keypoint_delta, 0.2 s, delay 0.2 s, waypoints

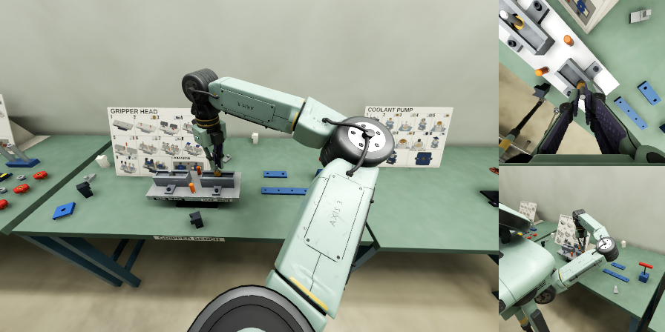R -115 363 432, 0 100 0, 72 0 69, 9. Base. Head 1 41. Camera 538, 0 65 76, 100 0 0

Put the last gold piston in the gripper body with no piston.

R500512500506500506494500494 B501501500
